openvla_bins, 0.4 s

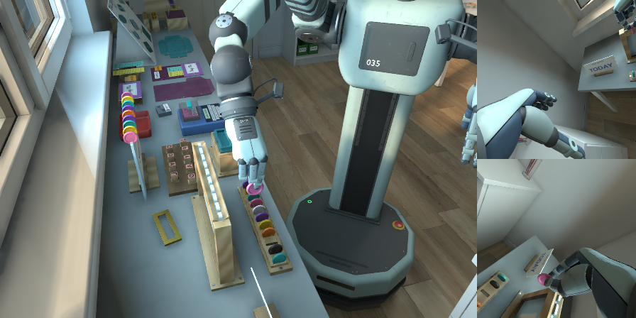R 29 39 633, 4 82 57, 21 55 -80, 0, tips 13 32 105, 14 45 106, 5 38 54, -9 35 48. L 349 -29 546, 3 79 62, 39 -58 72, 81, tips 13 10 103, 18 -89 104, 3 -89 105, -11 -90 102. Base. Camera 1395, -3 -79 -62

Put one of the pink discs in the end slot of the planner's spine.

83 140 119 128 128 128 0 128 128 128 128 128 128 128 128 128 128 128 128 127 128 128 128 128 128 255 128 128 128 128 128 128 128 128 128 128 128 128 128 128 128
